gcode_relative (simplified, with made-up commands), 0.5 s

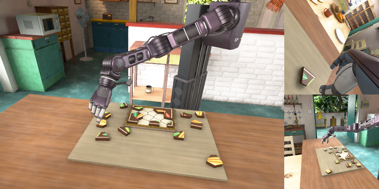R -29 -769 111, -20 -17 -97, 67 -75 0, 28, tips 13 11 104, 13 68 105, 5 37 62, -8 33 56, -18 33 50. Base. Camera 445 -1028 497, -62 62 -48, 69 72 4

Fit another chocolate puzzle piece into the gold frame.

G91 G1 X-0.2 Y-0.5 Z-38.5 A0.0 B0.0 C0.0 S28.1
